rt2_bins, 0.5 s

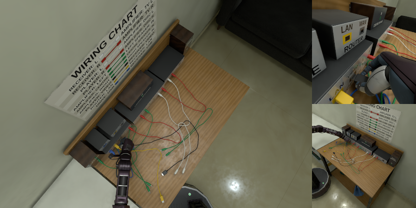R 348 -651 45, 41 -31 -86, -60 -80 1, 7, tips 12 26 104, 12 54 106, 5 38 53, -8 36 47, -18 35 43. Base. Camera 151 -558 1240, -3 -24 -97, -99 13 0

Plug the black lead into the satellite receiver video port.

0 128 127 129 128 127 103 255 128 127 129 127 130 129 128 128 128 128 128 128 128 128 128 128 128 128
